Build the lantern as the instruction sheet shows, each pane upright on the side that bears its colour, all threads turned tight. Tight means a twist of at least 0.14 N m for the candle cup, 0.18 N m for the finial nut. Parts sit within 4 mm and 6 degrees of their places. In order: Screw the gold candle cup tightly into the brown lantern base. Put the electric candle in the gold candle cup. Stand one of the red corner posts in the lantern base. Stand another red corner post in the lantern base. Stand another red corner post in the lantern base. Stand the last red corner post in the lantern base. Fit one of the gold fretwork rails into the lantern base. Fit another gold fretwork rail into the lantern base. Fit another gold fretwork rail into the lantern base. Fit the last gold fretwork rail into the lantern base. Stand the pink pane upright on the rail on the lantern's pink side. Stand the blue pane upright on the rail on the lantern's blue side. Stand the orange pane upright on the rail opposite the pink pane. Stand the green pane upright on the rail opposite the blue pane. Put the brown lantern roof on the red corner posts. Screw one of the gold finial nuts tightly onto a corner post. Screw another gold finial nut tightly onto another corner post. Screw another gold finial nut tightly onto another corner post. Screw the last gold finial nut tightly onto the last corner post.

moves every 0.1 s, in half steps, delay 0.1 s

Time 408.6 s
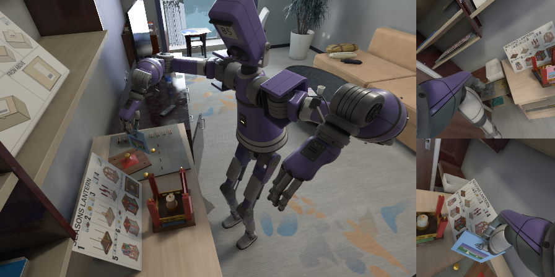C539 R418644438498600499444498417000t514542624i521556625m504558625r490540566e440606533 L546609334500600500586500551096t515512623i521394624m504394625r487393622e619601378

R557476408500472500500e491488424
R556480412500472500500e495490421
R557478410497472501500e499490421
R555478409497472501500e503488419
R557478408499470502500
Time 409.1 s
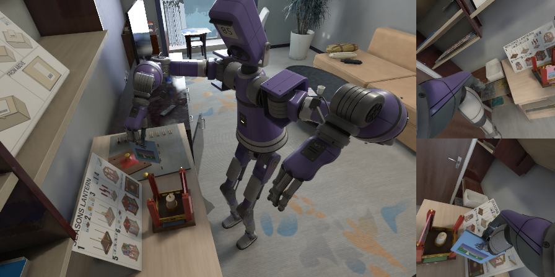C539 R433638414498600498468498405000t514542624i521556625m504558625r490540566e439603512 L546609334500600500586500551096t515512623i521394624m504394625r487393622e619601378

R557480410500470500500
R557478408498472499500
R555484409498472499500
R555496409497472501500e533498412
R553512412497474501500e535504417
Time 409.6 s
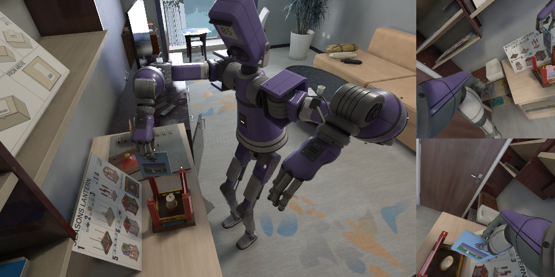C539 R448634389499600498494498400000t514542624i521556625m504558625r490540566e445602488 L546609334500600500586500551096t515512623i521394624m504394625r487393622e619601378

R545538429497478501500
R532562449500484500500
R515554474499490502500
R504540491
R500520500
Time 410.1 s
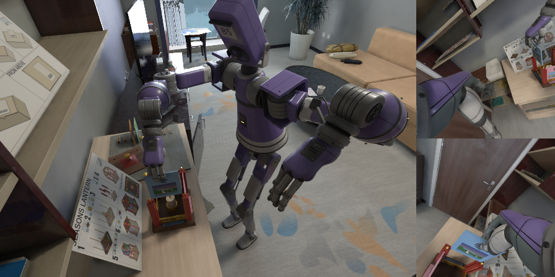C539 R455646378499600497507497400000t514542624i521556625m504558625r490540566e450608476 L546609334500600500586500551096t515512623i521394624m504394625r487393622e619601378

hold
R500500500
hold
hold
hold
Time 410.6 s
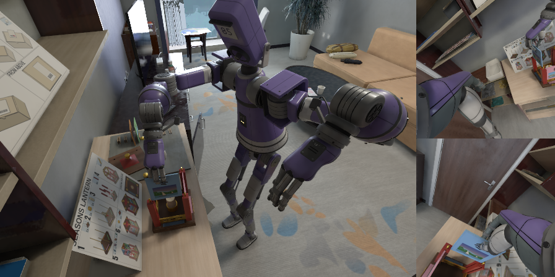C539 R455647378499600497507497400000t514542624i521556625m504558625r490540566e450609477 L546609334500600500586500551096t515512623i521394624m504394625r487393622e619601378

R500500500
R500502500
R502504501
hold
R503502499
hold
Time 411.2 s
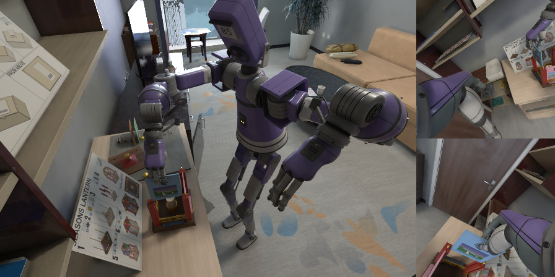C539 R455647378499600497507497400000t514542624i521556625m504558625r490540566e450609477 L546609334500600500586500551096t515512623i521394624m504394625r487393622e619601378

hold
hold
hold
hold
hold
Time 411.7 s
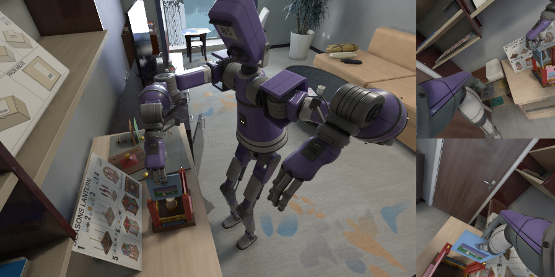C539 R456647378499600497507497400000t514542624i521556625m504558625r490540566e450609477 L546609334500600500586500551096t515512623i521394624m504394625r487393622e619601378

R500504500
R500508500
R500510500
R500508500
hold
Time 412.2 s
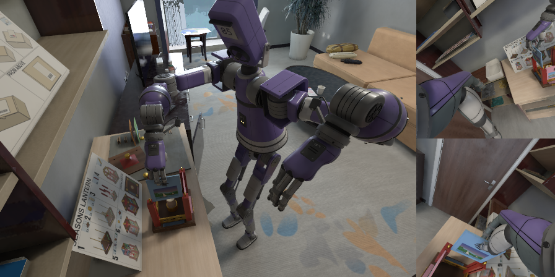C539 R456649378499600497507497400000t514542624i521556625m504558625r490540566e450610477 L546609334500600500586500551096t515512623i521394624m504394625r487393622e619601378

R500502500
hold
hold
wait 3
R500514500
R499530502
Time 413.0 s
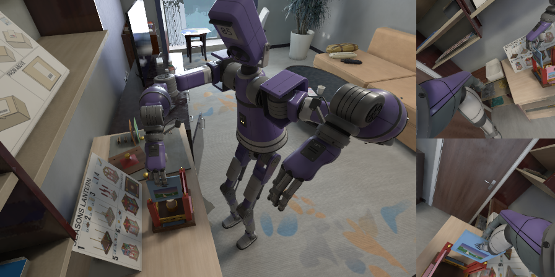C539 R456650377499600497507497400000t514542624i521556625m504558625r490540566e450611477 L546609334500600500586500551096t515512623i521394624m504394625r487393622e619601378

R499548502498500499500
R499556502e499526506
R499564502e500528504
R500562500
R500566500
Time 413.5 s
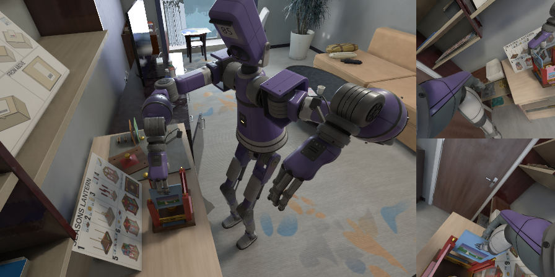C539 R455665378499600496507496400000t514542624i521556625m504558625r490540566e450619478 L546609334500600500586500551096t515512623i521394624m504394625r487393622e619601378

R500558500498500499500
R499554502
R499546502
R500534500
R500524500
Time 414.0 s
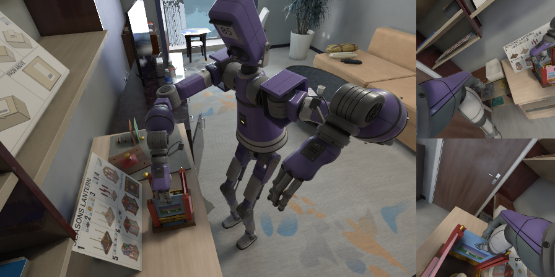C539 R455678378500600496507496400000t514542624i521556625m504558626r490540566e451626478 L546609334500600500586500551096t515512623i521394624m504394625r487393622e619601378

R500510500
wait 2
Rt499500500i500497499m500499500
Rt500499500i500499500m500499500
Ri500501500m500501500
Rt500499500i500502500m500502500
Rt500498500i500503500m500503500
Rt500497500i500503500m500503500
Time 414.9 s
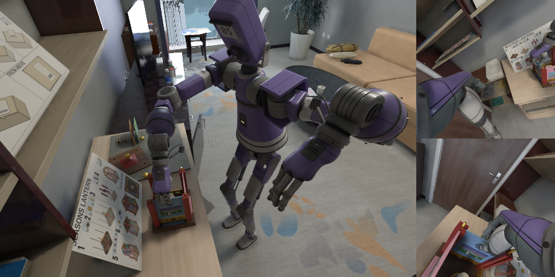C539 R455680378500600496507496400005t514539624i522558625m504560626r490540566e451627478 L546609334500600500586500551096t515512623i521394624m504394625r487393622e619601378

Rt500494500i500503500
Ri501502500m501500500
Rt501496500
Ri502501501m502499500
R500498500t501501500i501499501m501497500
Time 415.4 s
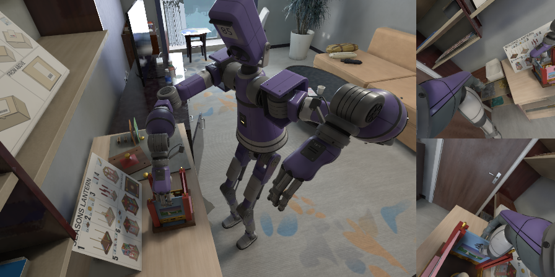C539 R455680378500600496507496400013t515533624i523561625m505561626r490540566e451627478 L546609334500600500586500551096t515512623i521394624m504394625r487393622e619601378

R500484500t501504499i501500500m501498499
R498464504500502500500t501509498i500497499m500496498r500500498
R492440516500504500500t500501500i500498500m500499500r500500499e482462518
R481426533500508500500t500498501r500500501e474452534
R466430559501516498500r500500501e466456559
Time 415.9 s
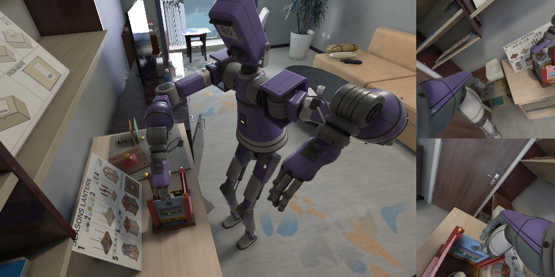C539 R454668381499600495504495400007t515537624i523559626m506558625r490540565e448620482 L546609333500600500586500551096t515512623i521394624m504394625r487393622e619601378

R456448579501522498500e462468580
R449474593503524499500e465482592
R447492597503524499500e471492593
R443500599500526500500e478496597
R446508598501526498500e486500596
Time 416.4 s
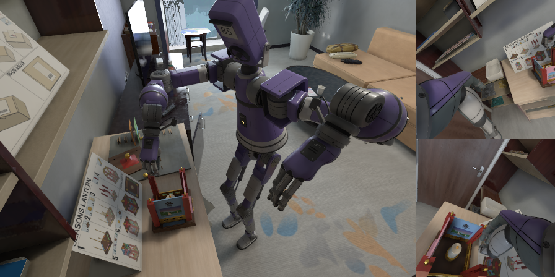C539 R440662405499600496482496402008t515535624i523559626m506559626r490540566e439616505 L546609334500600500586500551096t515512623i521394624m504394625r487393622e619601378

R447508597503526499500e493500590
R446510598503526499500e497500590
R445508596503526499500e503500587
R444508597503526499500e508500587
R445506596500526500500e513498585
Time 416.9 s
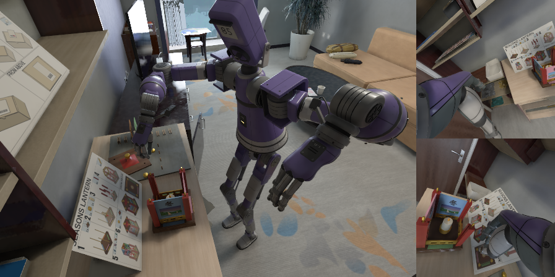C539 R426663430499600497459497409008t515535624i523559626m506559626r490540566e439616529 L546609334500600500586500551096t515512623i521394624m504394625r487393622e619601378

R446510598500526500500
R447506597503526499500
R447508597503526499500
R444508597503526499500
R444508597501526498500
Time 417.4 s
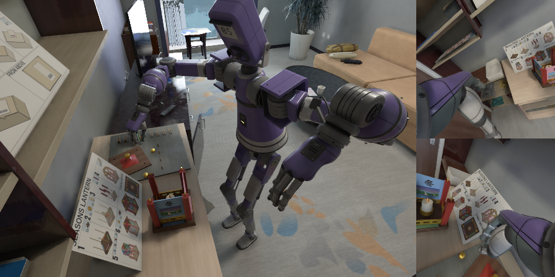C539 R412666456499600498439498421008t515535624i523559626m506559626r490540566e445616549 L546609334500600500586500551096t515512623i521394624m504394625r487393622e619601378

R444508597501526498500e530492560
R446508598500526500500
R444508597502528501500
R446510598503528499500
R445508596501526498500
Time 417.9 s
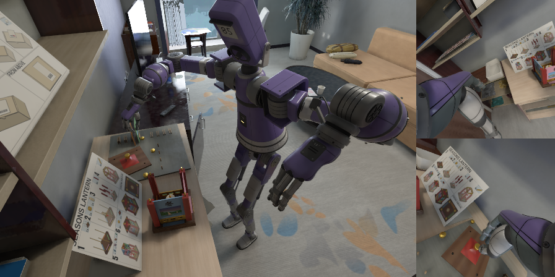C539 R398668482499600499421499438008t515535624i523559626m506559626r490540566e453615563 L546609334500600500586500551096t515512623i521394624m504394625r487393622e619601378

R444506597500526500500
R444508597502526501500
R446512598502526501500
R448520595500526500500
R450530591501524498500
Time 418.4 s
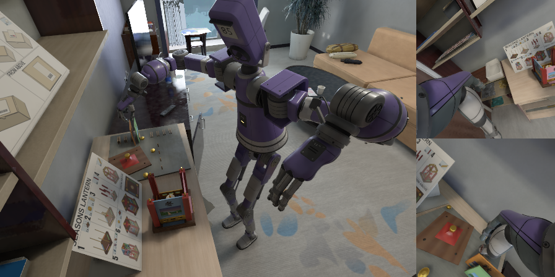C539 R383671507500600499409499458008t515535624i523559626m506559626r490540566e459615570 L546609334500600500586500551096t515512623i521394624m504394625r487393622e619601378

R457548577501520498500
R467560557500516500500e497506496
R482556531502510501500
R492538512
R499522502
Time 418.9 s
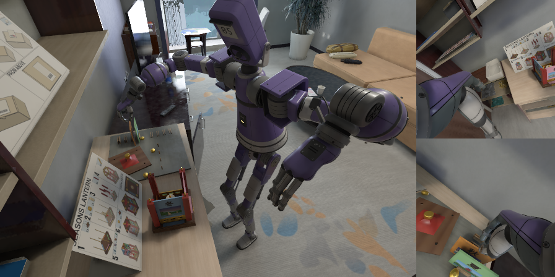C539 R376683520501600500405501470008t515535624i523559626m506559626r490540566e458617570 L546609334500600500586500551096t515512623i521394624m504394625r487393622e619600378

hold
hold
hold
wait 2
R500506500
R500510500
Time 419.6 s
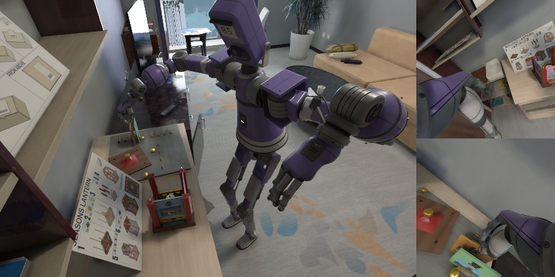C539 R376685520500600500405500470008t515535624i523559626m506559626r490540566e458617570 L546609334500600500586500551096t515512623i521394624m504394625r487393622e619600378

R500510500497500501500
R498510499
R500510500500500500500
R500510500
R500510500
